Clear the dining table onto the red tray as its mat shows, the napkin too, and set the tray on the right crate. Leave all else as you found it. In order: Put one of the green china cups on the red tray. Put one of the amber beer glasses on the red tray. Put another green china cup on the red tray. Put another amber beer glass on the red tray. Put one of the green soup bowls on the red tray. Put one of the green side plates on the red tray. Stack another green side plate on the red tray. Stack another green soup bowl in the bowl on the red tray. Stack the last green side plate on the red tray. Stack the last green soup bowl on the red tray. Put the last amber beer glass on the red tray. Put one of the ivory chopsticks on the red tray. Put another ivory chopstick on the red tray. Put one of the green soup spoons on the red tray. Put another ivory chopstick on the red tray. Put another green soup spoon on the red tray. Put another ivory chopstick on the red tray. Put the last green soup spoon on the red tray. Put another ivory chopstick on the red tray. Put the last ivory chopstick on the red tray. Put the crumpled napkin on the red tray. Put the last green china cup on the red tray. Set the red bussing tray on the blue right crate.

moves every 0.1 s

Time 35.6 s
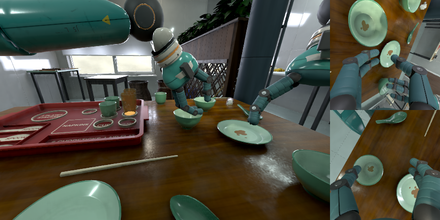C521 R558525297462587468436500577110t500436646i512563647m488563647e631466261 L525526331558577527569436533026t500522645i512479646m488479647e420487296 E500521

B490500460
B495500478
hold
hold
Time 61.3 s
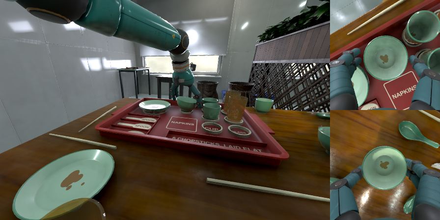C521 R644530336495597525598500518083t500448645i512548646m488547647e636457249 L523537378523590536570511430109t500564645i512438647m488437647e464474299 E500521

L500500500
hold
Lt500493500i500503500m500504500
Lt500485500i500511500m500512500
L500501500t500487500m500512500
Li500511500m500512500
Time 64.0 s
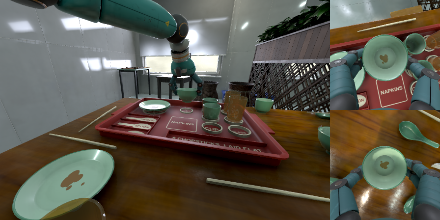C521 R644530336495597525598500518083t500448645i512548646m488547647e636457249 L523529378525587543587500450081t500551645i512450647m488454647e455469301 E500521

L499521499i500514500
L499521499t500485500i500513500m500510500
L499518500t500486500
L500513500t500487500i500512500m500509500
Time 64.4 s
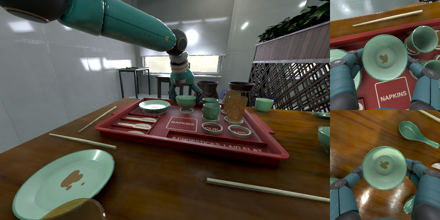C521 R644531336495597525598500518083t500448645i512548646m488547647e636457249 L522537378525587543587500450081t500550645i512450647m488454647e455474301 E500521

L500508500
L500503500i500513500
hold
hold
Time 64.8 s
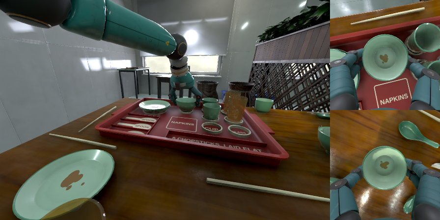C521 R644530336495597525598500518083t500448645i512548646m488547647e636457249 L522539378525587543587500450081t500551645i512450647m488454647e456475301 E500521

R486495505500498500500 Lt500493500i500506500m500505500
R471491510500496500500e497497506 L499499500t500499500i500500501m500500501
R458486515500494500500e495496511 Lt500502500i500498500m500498500
R451484519500493500500 L499496500t500502500i500497500m500497500
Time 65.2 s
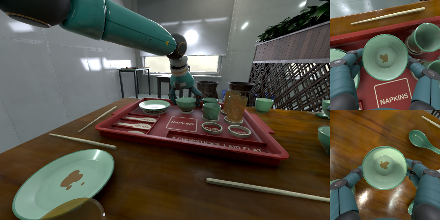C521 R633527340494597525597500523083t500448645i512548646m488547647e635456252 L522539378525587543587500450085t500552645i512449647m488453647e456475301 E500521

R448483520500493500500 L500484500t500503500i500497500m500496500
R447482520500492500500 L498473498499500500500t500507500i500492500m500491500
R448482519500492501500 L483476485495500498500t500511500i500489500m500487500
R449483518500493501500 L468487470491500496500t500508500i500493500m500489499
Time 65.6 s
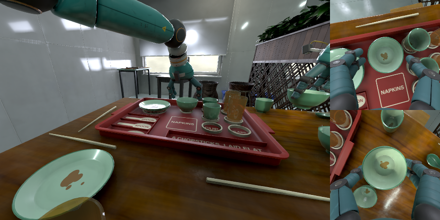C521 R610519348491597524594500534083t500448645i512548646m488547647e631458261 L519530375526588541587498450099t500559645i512441647m488445647e449470302 E500521

R448483519500493500500 L458495462489500495500t500503500i500498500m500494499e435490499
R447483519500492500500e481500529 L456496459488500494500e436492493
R448483519500492500500e478498530 L455497458487500494500e438496488
R448482520501493500500 L454498457487501494500e441498484
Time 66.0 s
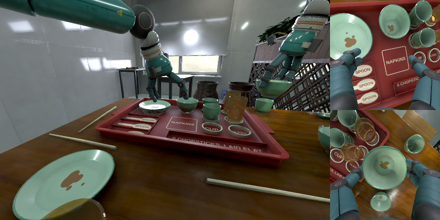C521 R587512356488597523589500545083t500448645i512548646m488547647e623458273 L501528358533590526586482452106t500562645i512439647m488439647e421466300 E500521

R448483520501493500500 L454499457487501494500
R448482519500492500500 L455497458488500494500
R448483519500492500500 L455499458488500494500
R447482520500493500500 L455499458488501494500
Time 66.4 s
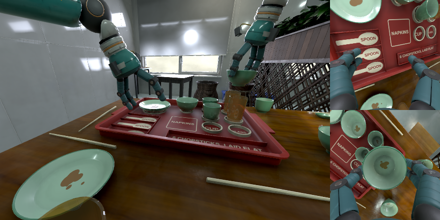C521 R564504364486597522583500555083t500448645i512548646m488547647e609458287 L482527339542590511584467457107t500562645i512439647m488439646e398466289 E500521

R447482519500493500500e457493527 L454499458488501494500
R447483519501493500500e455490523 L454498458488501494500
R448484519501492500500 L455498458488500493500
R448488519501492500500 L455498458488500493500
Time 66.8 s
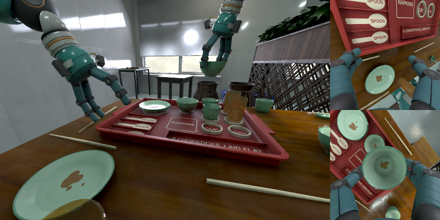C521 R541497372483597520577500564083t500448645i512548646m488547647e588455297 L463526320550586496579452463107t500562645i512439647m488439646e380464272 E500521

R453507517500493500500 L455499458488501493500
R461525515500494500500 L456499460489501493500
R477540509501496500500 L462508465490500494500
R492544503 L471516472492500496500
